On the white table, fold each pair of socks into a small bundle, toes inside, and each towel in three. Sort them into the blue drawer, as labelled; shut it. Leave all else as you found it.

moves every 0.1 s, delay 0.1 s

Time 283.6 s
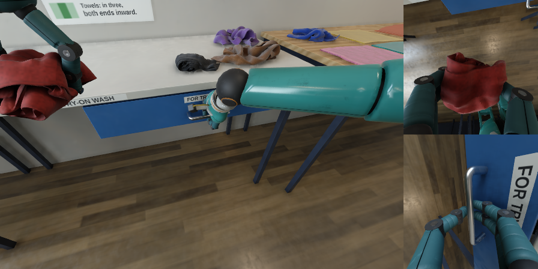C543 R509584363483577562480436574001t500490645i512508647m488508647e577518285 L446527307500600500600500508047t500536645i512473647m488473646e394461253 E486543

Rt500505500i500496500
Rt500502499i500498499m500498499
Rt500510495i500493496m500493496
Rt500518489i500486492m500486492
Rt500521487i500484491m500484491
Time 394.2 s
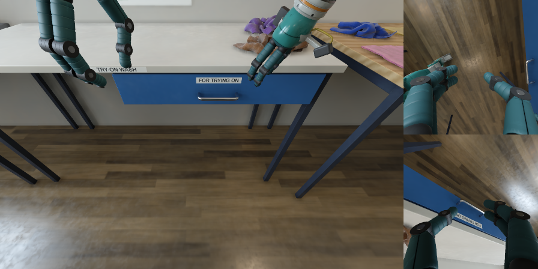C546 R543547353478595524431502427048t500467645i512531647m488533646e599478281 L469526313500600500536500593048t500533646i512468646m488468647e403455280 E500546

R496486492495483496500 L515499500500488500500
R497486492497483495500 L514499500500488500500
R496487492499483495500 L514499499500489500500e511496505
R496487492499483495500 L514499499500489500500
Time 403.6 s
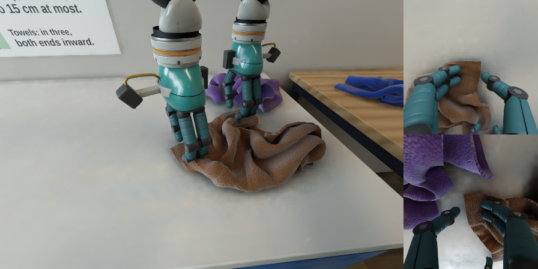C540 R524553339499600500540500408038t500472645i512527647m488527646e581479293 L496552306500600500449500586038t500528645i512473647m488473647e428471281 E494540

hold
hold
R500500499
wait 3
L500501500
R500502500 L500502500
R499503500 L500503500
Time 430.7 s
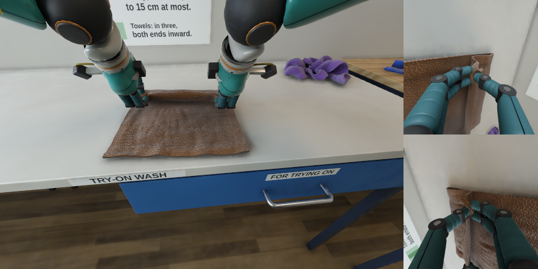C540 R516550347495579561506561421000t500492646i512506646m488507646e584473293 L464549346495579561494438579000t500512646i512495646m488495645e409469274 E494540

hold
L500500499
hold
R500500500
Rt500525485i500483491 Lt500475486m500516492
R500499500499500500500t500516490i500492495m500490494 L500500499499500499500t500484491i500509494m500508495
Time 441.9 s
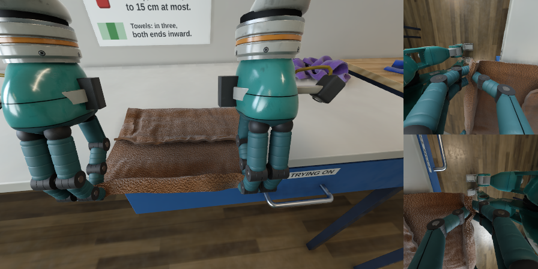C540 R519545284502595469506469405000t500491645i512505647m488505647e588468292 L467545281502595470493530595000t500510645i512494647m488493648e401462270 E494540

R499479517 L499479517500500500500
R499482517501500500500 L499482517501500500500
R499486517502500500500 L498486517502500501500
R499489516502500500500 L498488516503500501500
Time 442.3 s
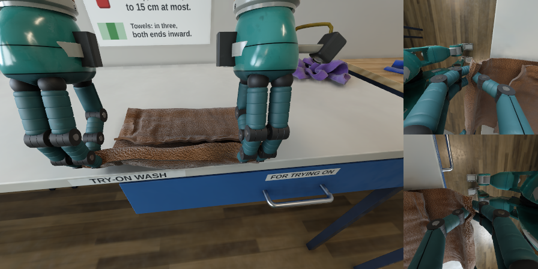C540 R519537291502595470506470405000t500491645i512505647m488505647e588464293 L466536288502595470494530595000t500510645i512494647m488493648e402458270 E494540

R499490516502500500500 L499490516
R499492514502500500500 L499493515502500500500
R499494513502500500500 L499494513
R499496510 L499496510501500500500
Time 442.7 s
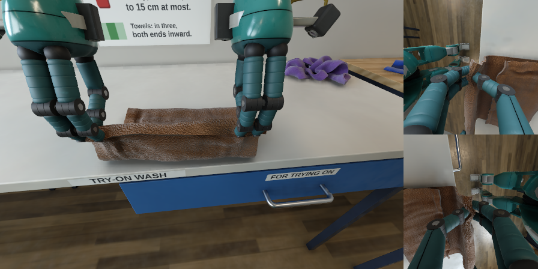C540 R518533298502596473506473404000t500491645i512505647m488505647e587462293 L466532294502596473493527596000t500510645i512494647m488493648e403457271 E494540

R500498505 L500498505501500500500
hold
hold
hold
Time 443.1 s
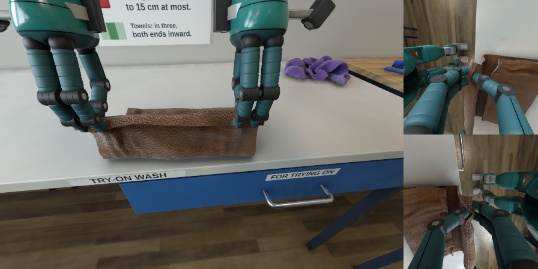C540 R518532300502596474506474404000t500491645i512505647m488505647e586462293 L466531296502597474493526596000t500510645i512494647m488493648e404456271 E494540

R500499506e498496501 L499499505
R499498512 L499498511e505497503
R499498515 L499499515
R500498516500500501500 L498499517
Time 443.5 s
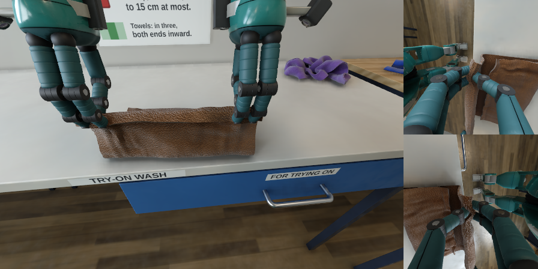C540 R518531303502596474506474404000t500491645i512505647m488505647e585460293 L466531300502597474493526596000t500510645i512494647m488493648e405456272 E494540

R499499518 L498499518
R498500520 L499500519
R498502522499499500500 L498502521499500500500
R499505523498499500500 L498505523497500500500
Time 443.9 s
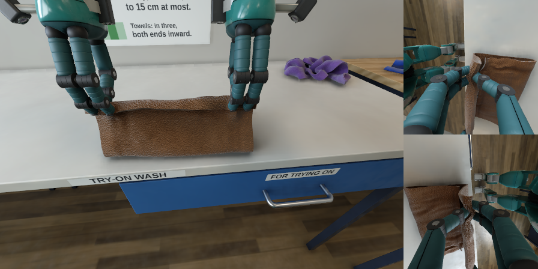C540 R517531313501596473507473404000t500491645i512505647m488505647e581462294 L465531309502596474493527596000t500510645i512494647m488493648e410457275 E494540

R498509523497500500500 L498509524497500500500
R498513524497500500500 L499513524497500500500
R498515522497500500500 L498515522497500500500
R499515519497500499500 L498516519497500500500
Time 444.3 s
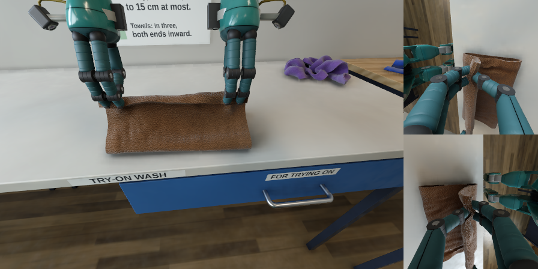C540 R517535322501595469507469405000t500491645i512505647m488505647e573467296 L465535318503595469494531595000t500510645i512494647m488493648e419463279 E494540

R499515517498500499500 L498515516497500501500
R499515515498500500500 L499515514498500501500
R499515512498500500500 L500515512498500500500
R499514510498500500500 L499514510
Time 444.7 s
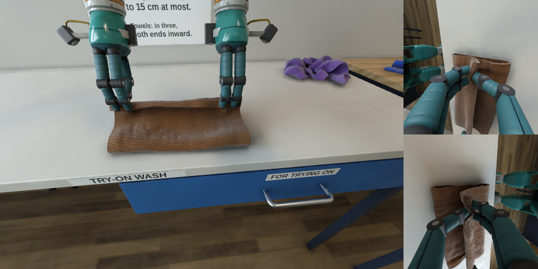C540 R516542329502594465507465407000t500491645i512505647m488505647e564473296 L464541325502594465493535593000t500510645i512494647m488493648e428470281 E494540

R499514509 L499513509499500500500
R499512507499500500500 L499511508499500500500
R500507504 L500507504
hold
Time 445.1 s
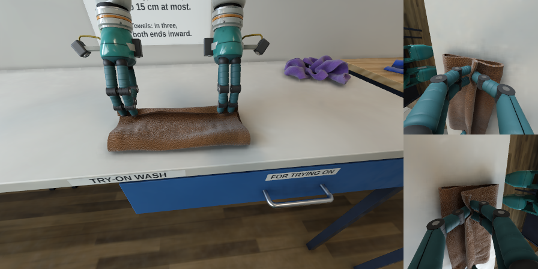C540 R516547332502593463507462408000t500491645i512505647m488505647e557476295 L464546328503593463494537593000t500510645i512494647m488493648e435474282 E494540

R500500500
hold
Rt500523487i500480489m500481490
R500501502501500500500t500514492i500489493m500490494 L500501502501500500500t500484491i500511493m500513492
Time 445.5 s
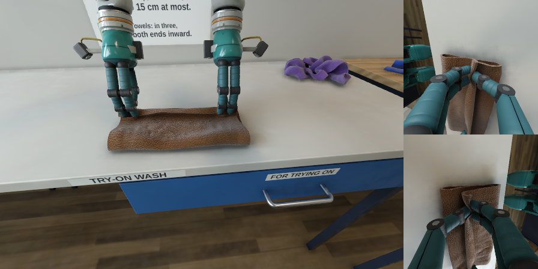C540 R516547332502593463507463407000t500491645i512505647m488505647e557476295 L464547328503593463494537593000t500510645i512494647m488493648e435474282 E494540

R500501503503501500500t500496498i500507498m500507498 L499501504502500500500t500503498i500494498m500495497
R500501504504501500500t500483500i500517499m500518499 L499501504503500500500t500516500i500482499m500483499
R500502505504500500500t500480501i500521500m500521500 L500501505504500501500t500519501i500480500m500481500
R500502506504500500500t500483502i500518501e501495501 L500502506504500501500t500517501m500483500
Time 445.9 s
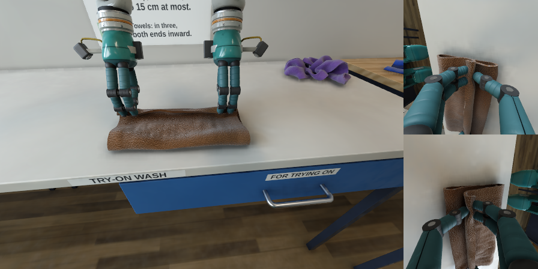C540 R516548334502595467506467406022t500479645i512518646m488518646e559476295 L463547330502594467494533594023t500521645i512481646m488481647e434474282 E494540

R500501507505500500500t500493501i500509501m500508501 L500502507505500500500t500507500i500492500m500492500
R500500509506500500500t500499500i500503500 L499501509506500500500t500501500i500498500m500498500
R500501509506500500500 L499500510506500500500
R499501510506500500500 L499500510506500500500
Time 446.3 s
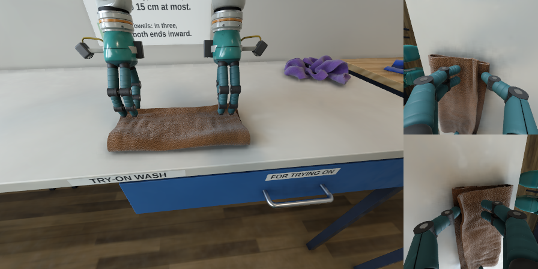C540 R516549338502597475506475403037t500472645i512526647m488527647e560474296 L463548334502597475493525597038t500528645i512473646m488473647e433473282 E494540

R499500511506500500500 L499500511506500501500
R499500511507500501500 L499500511506500501500
R500500511507500501500 L500500511506500500500
R500500511506500500500 L499500511506500500500
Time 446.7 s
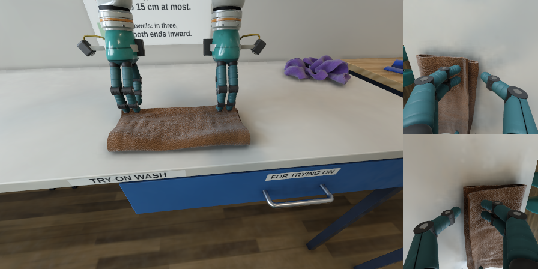C540 R516549343501599486507486401037t500473645i512526647m488527647e561473296 L463548340501599485493515599037t500527645i512474646m488474647e432472282 E494540

R499500511505500500500 L499500511506500501500
R499500509504500501500 L499501509505500500500
R499500509504500501500 L499501508504500500500
R499501508504500500500 L499500508504500500500
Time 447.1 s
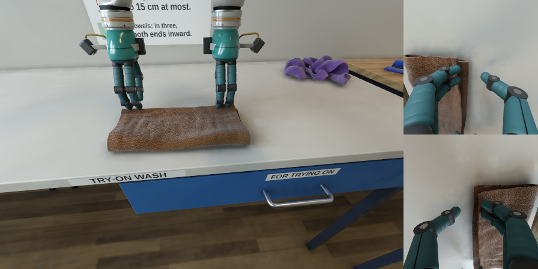C540 R516549347501600491507491401037t500473645i512526647m488527647e560473296 L462548343501600491493509599037t500527645i512474646m488474647e432471282 E494540

R499500507504500500500 L500500507503500500500
L499500504502500500500
L500500502
hold
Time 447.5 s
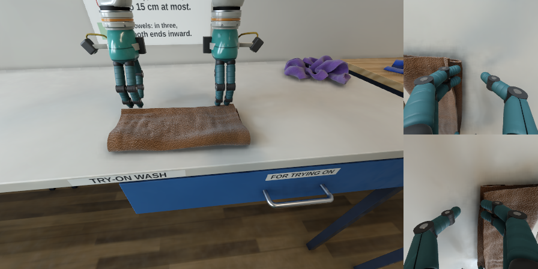C540 R515549349501600495507495400037t500473645i512526647m488527647e560473296 L462548345500600494493506600037t500527645i512474646m488474647e432471282 E494540

hold
R502490498501499500500 L502490498502499500500
R504479497502498500500 L503480497503498500500
R505473497504498500500 L504474496504498501500
